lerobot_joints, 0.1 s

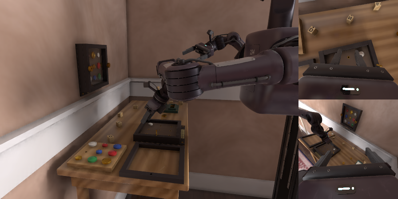R joints 120 137 -73 135 -63 40 -116, 334 -381 351, 80 48 -36, 59 -74 31, 110. L joints 80 10 -86 91 -73 -38 -36, 535 -82 68, 52 -17 -84, -32 -95 0, 41. Torso joints 609. Base. Camera 368 771 383, 17 -95 -25, -98 -17 0
{"right_j1.pos": 120.3, "right_j2.pos": 137.2, "right_j3.pos": -72.8, "right_j4.pos": 135.5, "right_j5.pos": -62.8, "right_j6.pos": 40.4, "right_j7.pos": -115.9, "right_grip.pos": 100, "left_j1.pos": 80.0, "left_j2.pos": 10.4, "left_j3.pos": -86.3, "left_j4.pos": 91.2, "left_j5.pos": -73.0, "left_j6.pos": -38.4, "left_j7.pos": -35.9, "left_grip.pos": 38, "t1.pos": 608.6, "forward.pos": 0.0, "left.pos": 0.0, "turn_left.pos": 0.0}

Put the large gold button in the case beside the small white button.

{"right_j1.pos": 120.2, "right_j2.pos": 137.1, "right_j3.pos": -72.6, "right_j4.pos": 135.3, "right_j5.pos": -62.9, "right_j6.pos": 40.5, "right_j7.pos": -115.8, "right_grip.pos": 100, "left_j1.pos": 80.7, "left_j2.pos": 18.1, "left_j3.pos": -86.4, "left_j4.pos": 95.2, "left_j5.pos": -72.9, "left_j6.pos": -36.9, "left_j7.pos": -35.9, "left_grip.pos": 38, "t1.pos": 607.2, "forward.pos": 0.0, "left.pos": 0.2, "turn_left.pos": 0.0}
